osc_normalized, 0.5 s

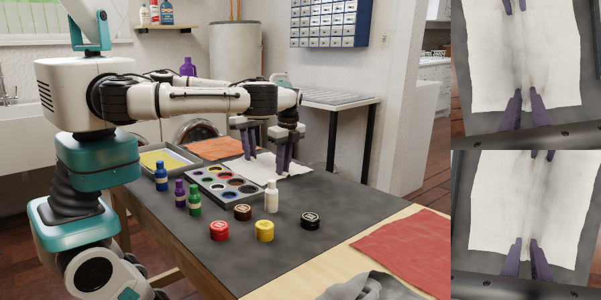R 573 -245 15, 0 10 -100, 100 -5 0, 18. L 588 -66 15, -1 -19 -98, -100 5 0, 17. Base. Camera -216 -977 448, 57 76 -31, 79 -61 -3

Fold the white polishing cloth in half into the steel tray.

[0.003, 0.000, -0.011, 0.000, 0.000, 0.000, 0.73, 0.003, -0.006, -0.012, 0.000, 0.000, 0.000, 0.73, 0.000, 0.000, 0.000]
